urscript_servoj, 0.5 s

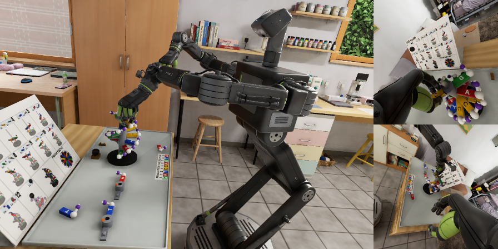R joints 97 90 -69 118 112 -79 -12, 359 -334 307, 0 0 -100, 71 70 0, 32, tips 15 23 124, 24 70 126, 6 70 125, -10 40 66, -21 39 60. L joints 95 2 -94 72 56 -89 94, 589 -34 191, 4 0 -100, -92 -39 -4, 10, tips 16 -33 124, 24 -59 126, 5 -59 125, -10 -43 56, -22 -41 51. Torso joints 390. Base. Camera 667 835 547, -32 -87 -37, -95 30 11
servoj([1.6933, 1.5669, -1.1982, 2.0618, 1.9589, -1.3765, -0.2145]) # right
rq_move(171) # right
set_thumb([0.015, 0.023, 0.124]) # right
set_index([0.024, 0.070, 0.126]) # right
set_middle([0.006, 0.070, 0.125]) # right
set_ring([-0.010, 0.040, 0.066]) # right
set_little([-0.021, 0.039, 0.060]) # right
servoj([1.6518, 0.0322, -1.6409, 1.2507, 0.9854, -1.5531, 1.6358]) # left
rq_move(227) # left
set_thumb([0.016, -0.033, 0.124]) # left
set_index([0.024, -0.059, 0.126]) # left
set_middle([0.005, -0.059, 0.125]) # left
set_ring([-0.010, -0.043, 0.056]) # left
set_little([-0.022, -0.041, 0.051]) # left
set_torso([0.390])
set_base([0.000, 0.000, 0.0000])

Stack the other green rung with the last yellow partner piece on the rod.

servoj([1.6934, 1.5663, -1.1981, 2.0621, 1.9586, -1.3766, -0.2136]) # right
rq_move(170) # right
set_index([0.024, 0.071, 0.126]) # right
set_ring([-0.010, 0.040, 0.065]) # right
set_little([-0.021, 0.039, 0.059]) # right
servoj([1.6484, 0.0594, -1.6355, 1.2738, 0.9796, -1.5123, 1.5765]) # left
rq_move(255) # left
set_thumb([0.019, -0.056, 0.116]) # left
set_index([0.022, -0.047, 0.122]) # left
set_middle([0.005, -0.048, 0.120]) # left
set_little([-0.021, -0.041, 0.051]) # left
set_base([0.000, 0.000, 0.0005])
